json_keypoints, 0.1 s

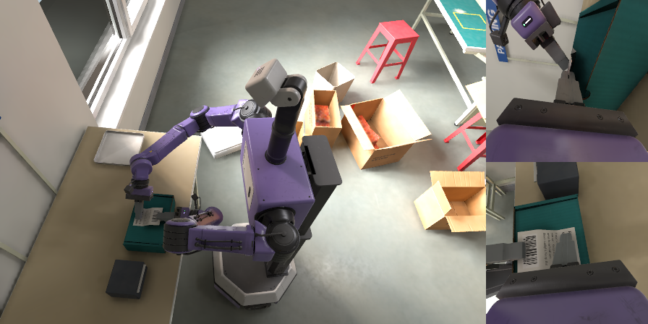R 546 -22 899, 14 70 -70, 99 -17 2, 0. L 460 -9 902, 98 -17 -10, -10 2 -99, 0. Base. Camera 274 530 2061, -13 -55 -82, -99 12 7
{"right": {"points": [529.8, -105.3, 983.4, 536.3, -20.1, 898.6, 556.0, -23.5, 899.0]}, "left": {"points": [342.1, 11.7, 914.4, 458.7, -8.6, 892.0, 460.7, -8.9, 912.3]}, "base": [0.0, 0.0, 0.000]}

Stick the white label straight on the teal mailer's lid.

{"right": {"points": [529.8, -105.2, 979.6, 536.5, -20.3, 894.4, 556.2, -23.8, 894.9]}, "left": {"points": [341.8, 12.2, 914.1, 458.4, -8.0, 891.9, 460.5, -8.3, 911.9]}, "base": [0.2, 0.0, 0.000]}
